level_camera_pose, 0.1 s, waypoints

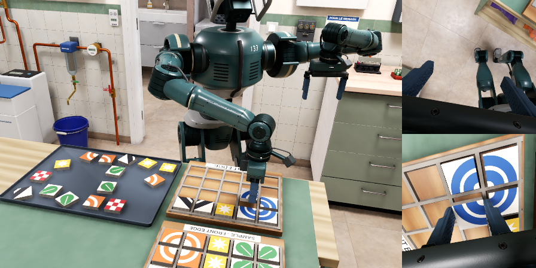R 168 585 774, -1 100 0, -21 -1 -98, 47. L 428 396 1079, 0 100 0, -100 0 -5, 110. Base. Camera 640, 1 46 89, 100 -3 0
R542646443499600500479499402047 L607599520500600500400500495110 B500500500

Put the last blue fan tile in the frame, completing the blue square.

R542648444499600499478499402038
